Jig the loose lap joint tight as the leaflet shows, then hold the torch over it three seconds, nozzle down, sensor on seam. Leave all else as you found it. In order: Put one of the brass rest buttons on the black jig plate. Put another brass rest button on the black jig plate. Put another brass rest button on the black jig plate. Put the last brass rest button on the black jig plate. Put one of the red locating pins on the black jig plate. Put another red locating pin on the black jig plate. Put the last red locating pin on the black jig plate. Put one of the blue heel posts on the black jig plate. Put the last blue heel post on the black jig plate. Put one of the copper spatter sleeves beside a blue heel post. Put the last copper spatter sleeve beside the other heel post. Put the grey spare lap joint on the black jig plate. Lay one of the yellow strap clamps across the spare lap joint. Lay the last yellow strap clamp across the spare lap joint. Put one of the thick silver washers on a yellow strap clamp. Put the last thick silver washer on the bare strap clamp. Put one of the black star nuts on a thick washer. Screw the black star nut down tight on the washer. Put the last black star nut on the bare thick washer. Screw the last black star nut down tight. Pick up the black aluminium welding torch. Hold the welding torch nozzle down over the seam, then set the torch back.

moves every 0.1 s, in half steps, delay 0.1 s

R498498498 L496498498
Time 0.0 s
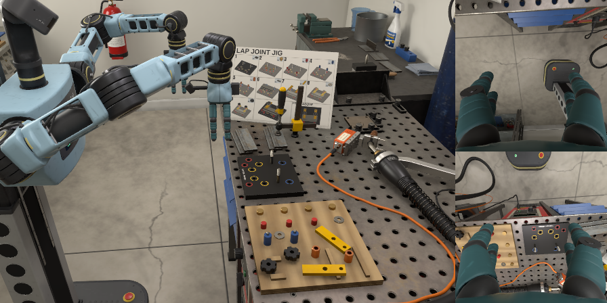C532 R492636500500600500496500600111t519434631i519566631m481566631r481434631e440587443 L453644597500600500504500400112t519566631i519434631m481434631r481566631e379599614

B503500502
B510501506
B520502512
B530502518
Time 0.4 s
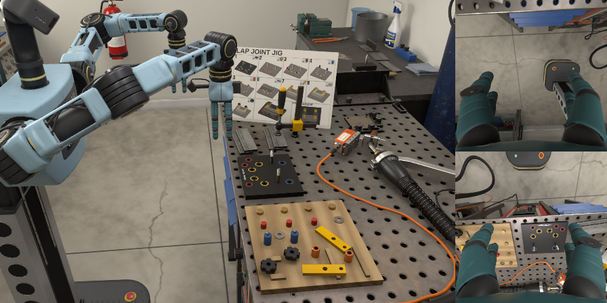C532 R494635501500600500495500600111t519434631i519566631m481566631r481434631e442587444 L453644598500600500505500400112t519566631i519434631m481434631r481566631e379599614

R504504500 L506502500 B539503524
B545504527
B549505530
B551505532
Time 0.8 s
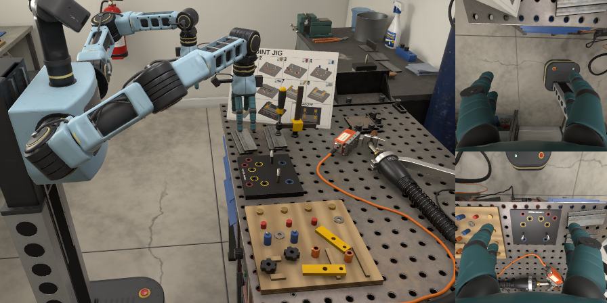C532 R511636514500600500487500599111t519434631i519566631m481566631r481434631e461588452 L464644607500600500513500401112t519566631i519434631m481434631r481566631e387598618

B552505532
R496498496 B550505530
B546504528
B540503524
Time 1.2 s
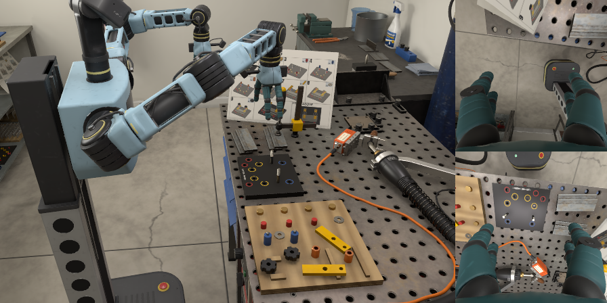C532 R530636532500600500478500598111t519434631i519566631m481566631r481434631e486587465 L474644620500600500522500402112t519566631i519434631m481434631r481566631e397599623

B533503520
B524502515
B514501508
hold
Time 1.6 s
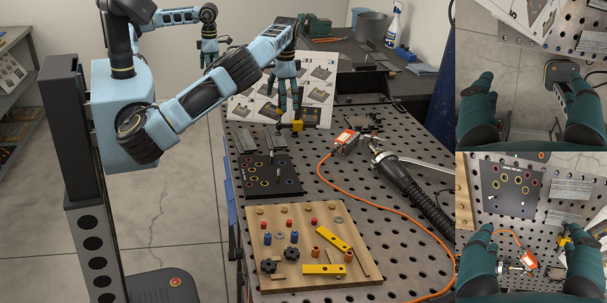C532 R540636543500600500472500596111t519434631i519566631m481566631r481434631e502587475 L480644628500600500527500404112t519566631i519434631m481434631r481566631e402599627

hold
hold
hold
hold
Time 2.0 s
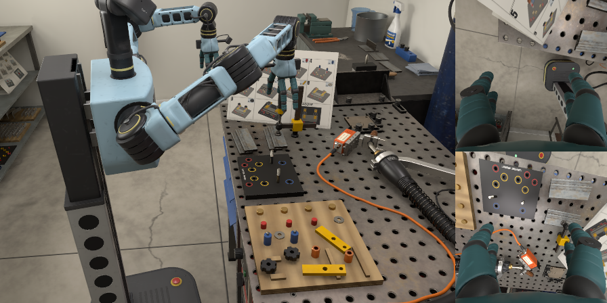C532 R540635542500600500472500596111t519434631i519566631m481566631r481434631e503587475 L479644628500600500527500404112t519566631i519434631m481434631r481566631e403599627

hold
hold
hold
R495508478t500503500i500497500m500497500r500503500
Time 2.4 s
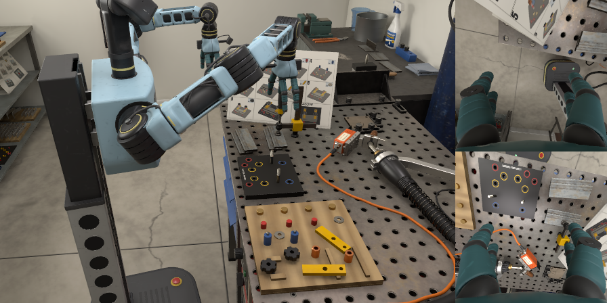C532 R540636543500600500472500596111t519434631i519566631m481566631r481434631e503587476 L479644628500600500527500404112t519566631i519434631m481434631r481566631e403599627

R494522458500498502500t500512500i500488500m500488500r500512500
R491536432t500512500
R490546411t500511500i500489500m500489500r500511500
R487552397500498504500t500511499i500490499m500490499r500510499
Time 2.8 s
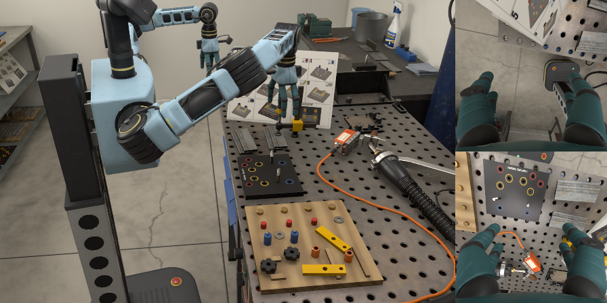C532 R540640536500600500472500596093t519446631i519555632m481555632r481445632e506586469 L479644628500600500527500404112t519566631i519434631m481434631r481566631e403599627

R485556391498496504500t500511500i500489500m500489500r500511500
R485558387498496506500t500511500i500489500m500489500r500511500
R485560387t500512500i500488500m500488500r500512500
R485560387498496506500t500512500i500489500m500489500r500511500
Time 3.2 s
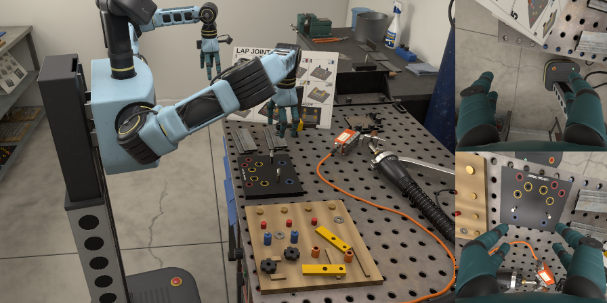C532 R538650518498600499470500595067t519459631i519543631m481543631r481457631e508586450 L479644628500600500527500404112t519566631i519434631m481434631r481566631e403599627

R485560385t500512500i500489500m500489500r500511500
R485562385498496504500t500511500i500488500m500488500r500512500
R485562387498496504500t500505500i500489500m500489500r500511500
R485560387498496504500t500504500i500494500m500494500r500506500
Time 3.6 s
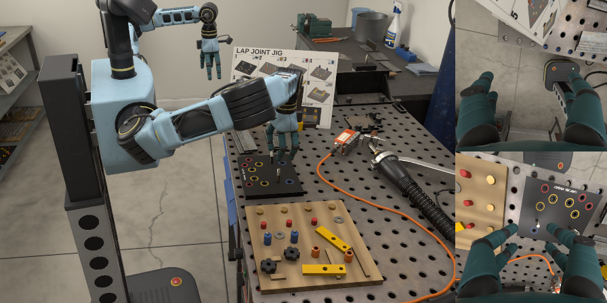C532 R536660498496600499468500595039t519474631i519530631m481530631r481470631e508589432 L479644628500600500527500404112t519566631i519434631m481434631r481566631e403599627

R485560389498496506500i500498499m500498499r500502499
R487558391t500508498i500491497m500491497r500509497e474548415
R489554397498496504500t500501500i500498500m500498500r500502500e472556419
R490546413e473556431
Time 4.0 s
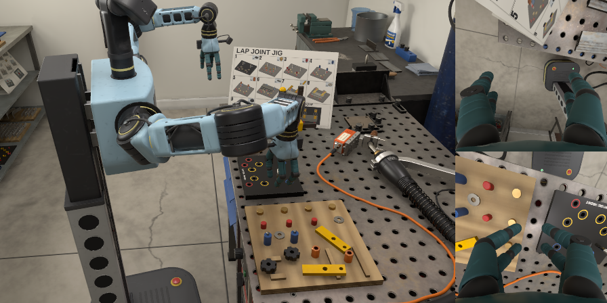C532 R534671480494600498466499594026t519479630i519522630m481522630r481478630e504595417 L479644628500600500527500404112t519566631i519434631m481434631r481566631e403599627

R491536432498498502500t500497501
R492524456
R495512478
hold
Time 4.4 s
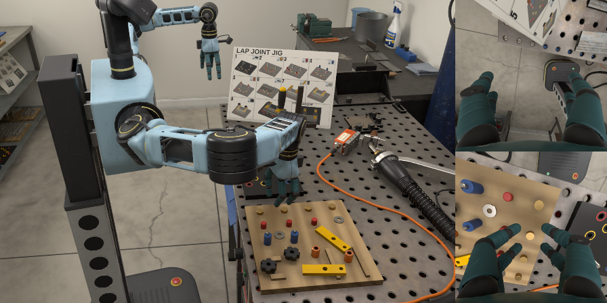C532 R532677469493600498465500594030t519477631i519524631m481524631r481476631e499603406 L479644628500600500527500404112t519566631i519434631m481434631r481566631e403599627

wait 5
R498498498
hold
hold
R500516500
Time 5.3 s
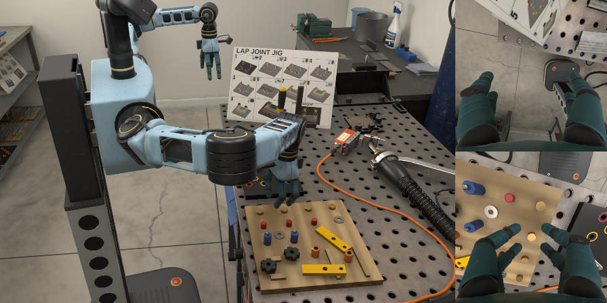C532 R532677469493600497465500594030t519477631i519524631m481524631r481476631e499603406 L479644628500600500527500404112t519566631i519434631m481434631r481566631e403599627

R500534502
R500546502
R500548500
R500538500e508524502
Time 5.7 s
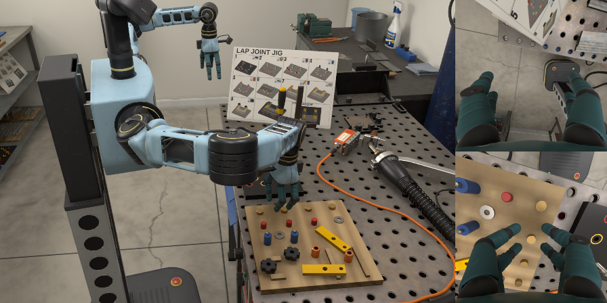C532 R533681469492600497465500594030t519477631i519524631m481524631r481476631e500604407 L479644628500600500527500404112t519566631i519434631m481434631r481566631e403599627

R498528498e504524498
R498516498
R498508498
hold
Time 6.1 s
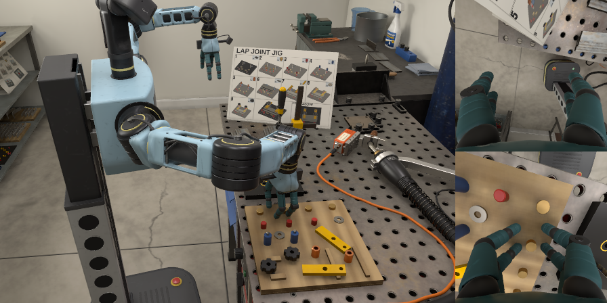C532 R533687469493600497465500594030t519477631i519524631m481524631r481476631e501608407 L479644628500600500527500404112t519566631i519434631m481434631r481566631e403599627

Rt500506500i500495500m500495500r500505500
hold
Rt500506500i500495500m500495500r500506500
Rt500504500i500495500m500495500r500506500
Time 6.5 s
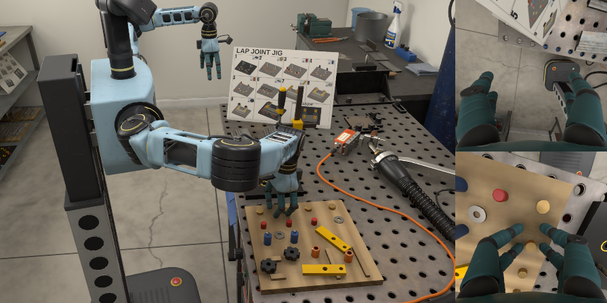C532 R533687469493600497465500594021t519482631i519520631m481521631r481480631e501608407 L479644628500600500527500404112t519566631i519434631m481434631r481566631e403599627

Ri500495500m500495500r500505500
Rt500503499i500495499m500495499r500505499
R498500498t500507497i500490496m500490496r500511496
R498488498t500501500i500499500m500497500r500503500
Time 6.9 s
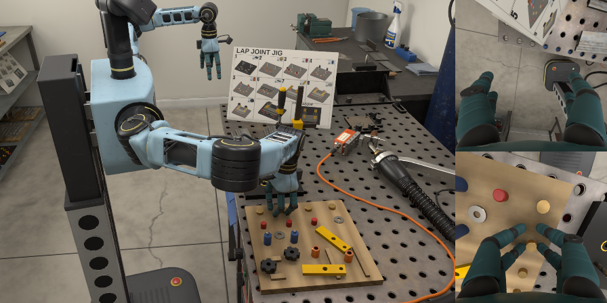C532 R533687469493600497465500594012t519486631i519514631m481517631r481483631e501608407 L479644628500600500527500404112t519566631i519434631m481434631r481566631e403599627

R498472500t500498501i500502501m500497500
R496458510500498500500r500503500
R491456524500494500500m500496499
R488460551500488500500m500496499r500504499
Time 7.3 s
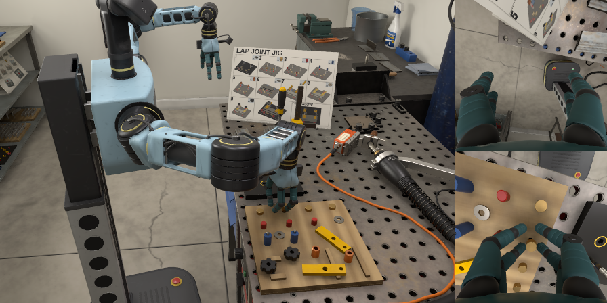C532 R533682470493600497464500593011t519486631i519514631m481517632r481484632e501607407 L479644628500600500527500404112t519566631i519434631m481434631r481566631e403599627

R482466577500482502500m500495499
R477472601500476500500r500505498
R473478615500472500500m500495499
R472478621500470500500e543478602
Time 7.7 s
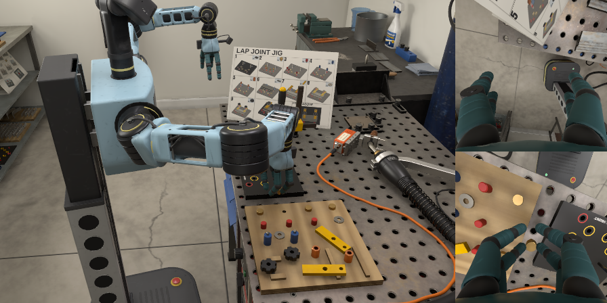C532 R530677483493600496454501589012t519486631i519514631m481516632r481484632e506604414 L479644628500600500527500404112t519566631i519434631m481434631r481566631e403599627

R470478623502468500500m500494498r500505498e537480608
R472478623502466500500r500506498
R470482623502466500500m500493498
R470488621502468500500
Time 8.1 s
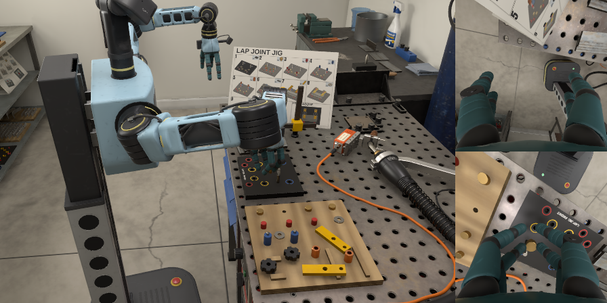C532 R525673504494600494438501579012t519486631i519514631m481516632r481484631e512600432 L479644628500600500527500404112t519566631i519434631m481434631r481566631e403599627

R473498617502470500500m500493497r500507498
R477516601502474500500
R480536577504480500500m500493497
R488548547504486498500m500492497
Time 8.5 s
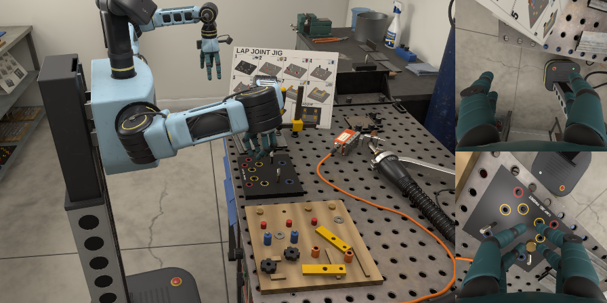C532 R521674524494600493426501567012t519486631i519514631m481516631r481484632e515601452 L479644628500600500527500404112t519566631i519434631m481434631r481566631e403599627

R493552522r500508497
R498538506502496498500
Rr500509497
Rm500492497
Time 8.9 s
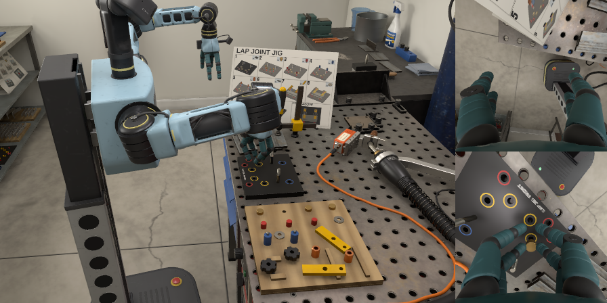C532 R520682528495600493423500563012t519486631i519514631m481516631r481484631e515606458 L479644628500600500527500404112t519566631i519434631m481434631r481566631e403599627

hold
Rm500491497r500509497
hold
R500500498r500510497
R502504498
R502510498m500490497r500510496
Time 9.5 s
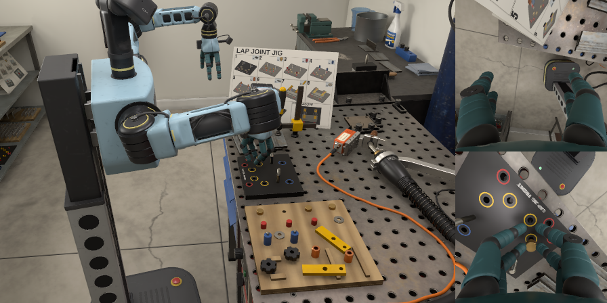C532 R520682529495600494422500563012t519486631i519514631m481516631r481484631e515606458 L479644628500600500527500404112t519566631i519434631m481434631r481566631e403599627

R502514498
R500516498r500511496
R498516498
R498516498m500489496
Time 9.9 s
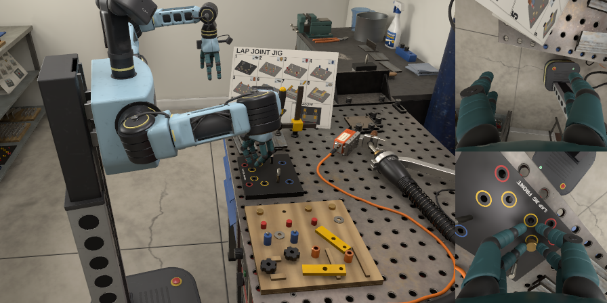C532 R520685529495600494422500563012t519486631i519514631m481516632r481485631e515607459 L479644628500600500527500404112t519566631i519434631m481434631r481566631e403599627

R498514498
R498512498
Rm500488496r500511496
Rm500488496
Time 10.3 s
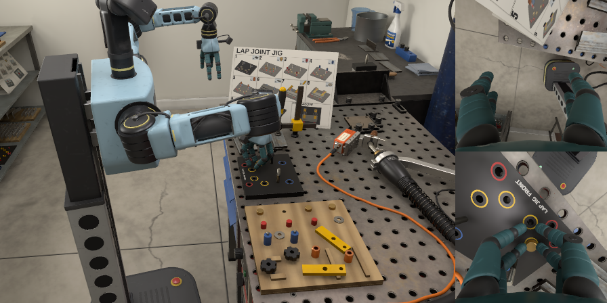C532 R520687529495600494422500563012t519486631i519514631m481516631r481485631e515608459 L479644628500600500527500404112t519566631i519434631m481434631r481566631e403599627

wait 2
Rt500491500i500509500m500498497r500502497
Rm500499497r500500497
Rm500501497r500499497
Rm500502499r500498499
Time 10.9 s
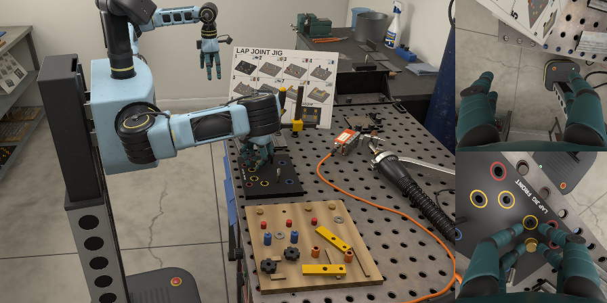C532 R520687529495600494422500563024t519479631i519520631m481516630r481484630e515609459 L479644628500600500527500404112t519566631i519434631m481434631r481566631e403599627

Rm500502500r500497500
Rm500503500r500496501
R498488494m500504501r500495502
R498472490m500504502
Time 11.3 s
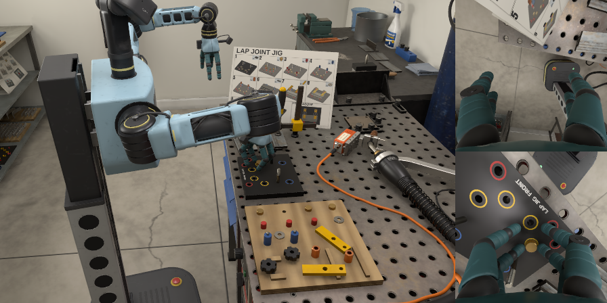C532 R520687529495600494422500563030t519477631i519523631m481518629r481481629e515609459 L479644628500600500527500404112t519566631i519434631m481434631r481566631e403599627

R497460474500504500500m500504502
R496458448500510500500r500498501
R492464420500518500500
R491472395500524502500
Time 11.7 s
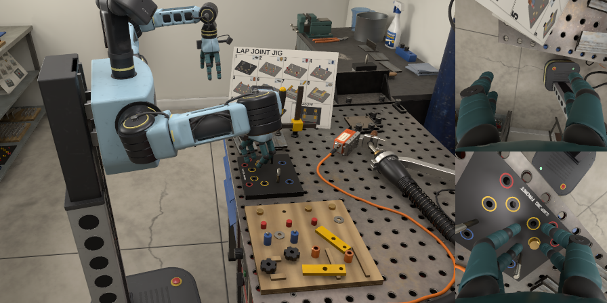C532 R520682525495600494424500565030t519477631i519523631m481523631r481477631e515605455 L479644628500600500527500404112t519566631i519434631m481434631r481566631e403599627

R489478381500530502500e485476387
R488482373500532502500e475480381
R486484371498534502500
R486484369498536502500
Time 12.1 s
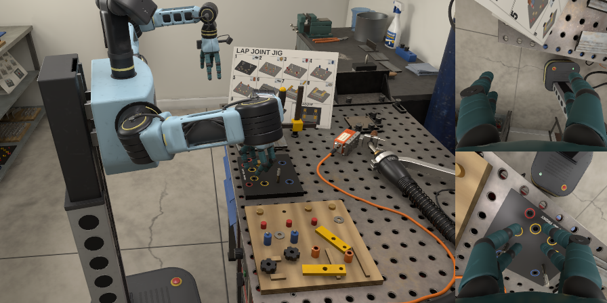C532 R519678507495600496435500576030t519477631i519523631m481523631r481476631e513601436 L479644628500600500527500404112t519566631i519434631m481434631r481566631e403599627

R488484371498536502500
R488484371498534502500
R488486377498530502500
R487492389498526502500
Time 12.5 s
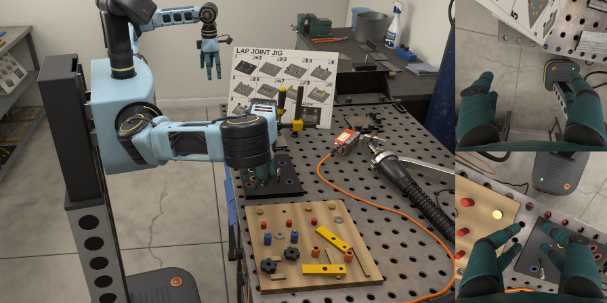C532 R517675485493600497452499588030t519477631i519523631m481523631r481476631e505602414 L479644628500600500527500404112t519566631i519434631m481434631r481566631e403599628

R490502411498520502500
R493516440
R496520464498508500500
R497514484498504500500
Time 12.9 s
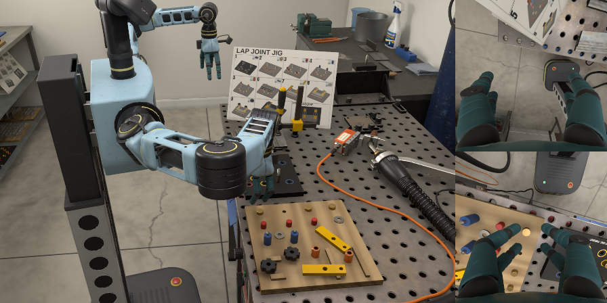C532 R516675469493600498463499593030t519477631i519523631m481523631r481476631e494607399 L479644628500600500527500404112t519566631i519434631m481434631r481566631e403599627

R498506494498502500500
hold
R498500498
hold
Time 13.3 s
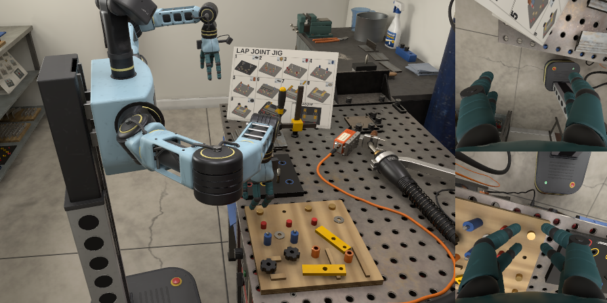C532 R516677467492600497465500594030t519477631i519523631m481523631r481476631e493608398 L479644628500600500527500404112t519566631i519434631m481434631r481566631e403599627

R498502498
R498518500
R496534500
R496544500
R496546500
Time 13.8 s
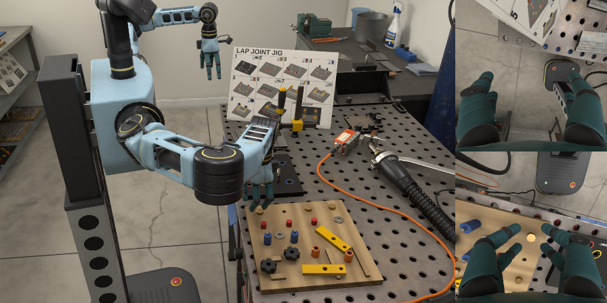C532 R516679467492600497465500594030t519477631i519523631m481523631r481476631e494608399 L479644628500600500527500404112t519566631i519434631m481434631r481566631e403599627

R498538498
R498528498
R498516498
hold
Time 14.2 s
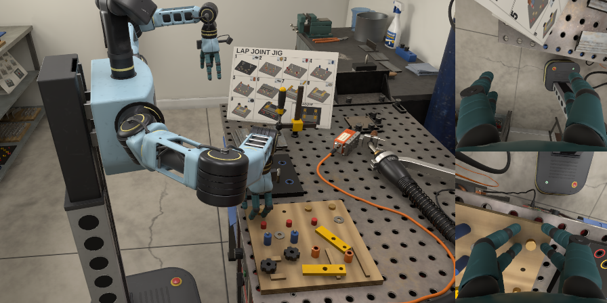C532 R515686467492600497465500594030t519477631i519523631m481523631r481476631e495610400 L479644628500600500527500404112t519566631i519434631m481434631r481566631e403599627

hold
Rt500505500i500495500m500495500r500505500
hold
Rt500505500i500495500
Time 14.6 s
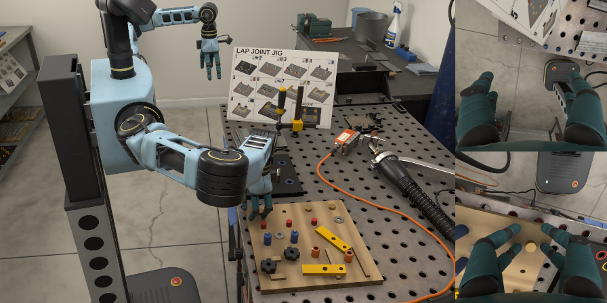C532 R515687467493600497465500594028t519478631i519522631m481523631r481476631e495610400 L479644628500600500527500404112t519566631i519434631m481434631r481566631e403599627

Rt500505500i500495500m500495500r500505500
Ri500496500m500495500r500505500
Ri500497500r500506500
hold
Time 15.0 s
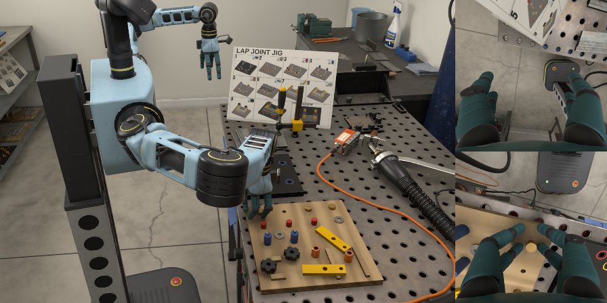C532 R515687467493600497465500594015t519484631i519516631m481517631r481479631e495610400 L479644628500600500527500404112t519566631i519434631m481434631r481566631e404599627

Rm500501500r500506500
R498500500t500504499i500495498m500495498r500505498
R498486500t500501500i500499500m500498500r500505499
R500470502500498502500t500499500
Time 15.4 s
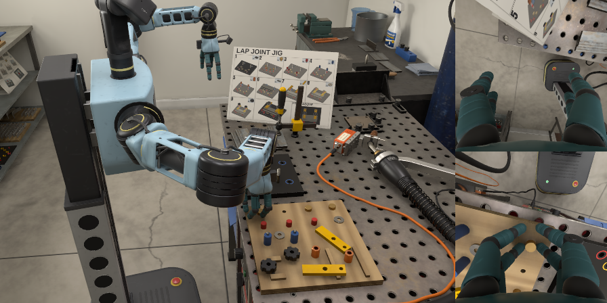C532 R515687467493600497465500594011t519486631i519514631m481516631r481482631e495610400 L479644628500600500527500404112t519566631i519434631m481434631r481566631e403599627

R501458514500496500500i500502501m500498500r500505500
R504458534500494500500t500499500
R511468567500486500500m500496499r500505499
R518476595500480500500r500505499
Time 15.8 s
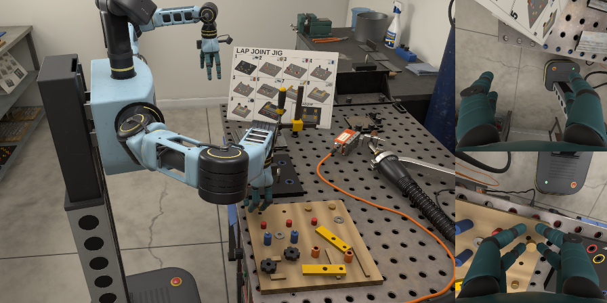C532 R516681470493600497463500593012t519485631i519514631m481517632r481484632e496608401 L479644628500600500527500404112t519566631i519434631m481434631r481566631e403599627

R521484617500474500500
R520490627500470500500m500495499r500505498
R517498619502472500500r500506498
R513506601502478500500m500494498
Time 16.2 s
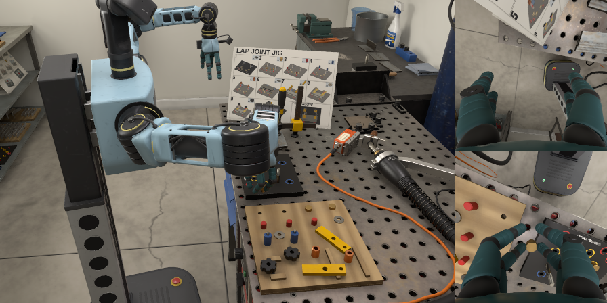C532 R519678488493600495451501587012t519485631i519514631m481517632r481484632e508604418 L480644628500600500527500404112t519566631i519434631m481434631r481566631e403599627

R509518568504486498500
R504526538504492498500m500493498r500506498
R501524514m500493498
hold
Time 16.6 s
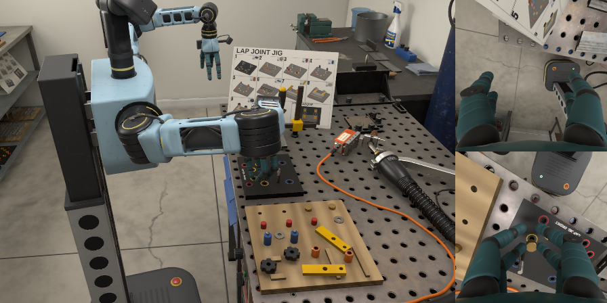C532 R521681502493600495442500582012t519485631i519514631m481517632r481485632e513605432 L479644628500600500527500404112t519566631i519434631m481434631r481566631e403599627

Rm500492497
Rr500507497
hold
Rm500492497
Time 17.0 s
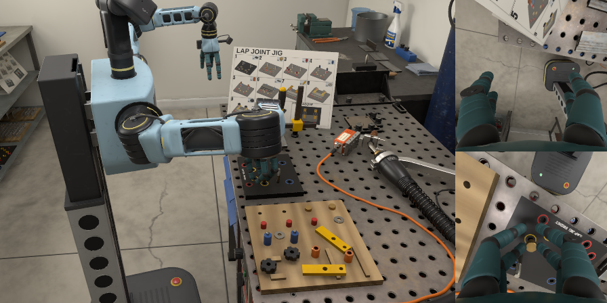C532 R521682502493600495442500581012t519485631i519514631m481516632r481484632e513606432 L479644628500600500527500404112t519566631i519434631m481434631r481566631e403599627

R500500498m500491497
R502502496r500508497
R502506496
R500510496m500491497
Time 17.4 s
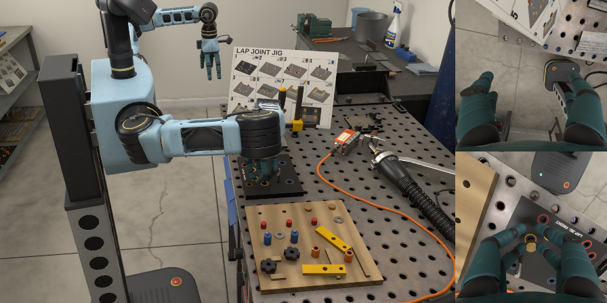C532 R522683502493600495442500581012t519485631i519514631m481516631r481484631e513606432 L479644628500600500527500404112t519566631i519434631m481434631r481566631e403599627

R500514498r500509497
R500518498m500490497
R500518498
R498516498
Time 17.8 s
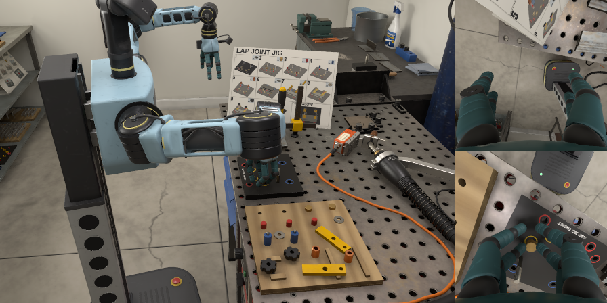C532 R522685502493600495442500581012t519485631i519514631m481516631r481484631e514607432 L479644628500600500527500404112t519566631i519434631m481434631r481566631e403599627

R498512498500500500500m500490496r500510497
hold
Rm500490496
Rm500490496r500511496
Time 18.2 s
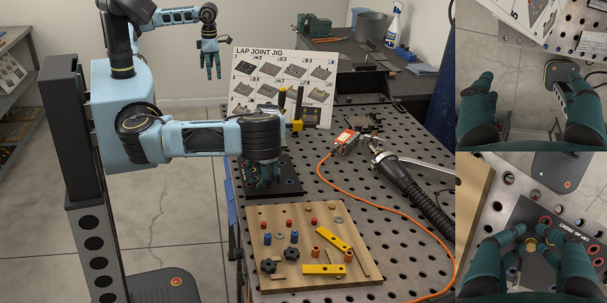C532 R522687502494600495442500581012t519485631i519514631m481515631r481484631e514608433 L479644628500600500527500404112t519566631i519434631m481434631r481566631e403599627

Rm500489496
hold
Rt500494500i500507500m500496497r500505497
Rt500491500i500509500m500500497r500501497
Rm500501498r500499498
Rm500502499r500498499
Rm500503500r500497500
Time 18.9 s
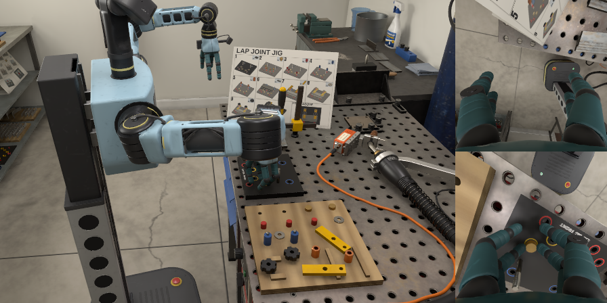C532 R522687502493600495442500581027t519478631i519522631m481517629r481483630e514608433 L479644628500600500527500404112t519566631i519434631m481434631r481566631e403599627

Rm500504500r500497500
R498494496m500505502r500496501
R502476494500502500500r500496501
R509454486500506500500
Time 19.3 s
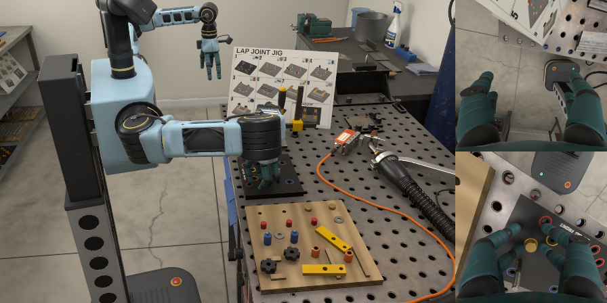C532 R522687502493600495441500581030t519476631i519523631m481521630r481480630e514608433 L479644628500600500527500404112t519566631i519434631m481434631r481566631e403599627

R525442469500516500500r500498501
R544442448500526500500
R563456429500536500500e478484449
R574468417500542500500
